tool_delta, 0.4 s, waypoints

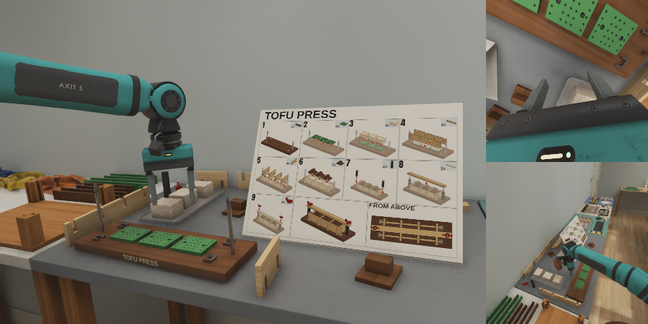R -183 252 807, 0 100 0, -98 0 -18, 76. Base. Camera 1185, -2 22 98, 100 7 0

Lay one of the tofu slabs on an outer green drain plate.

R405523498500500563499 B500500500
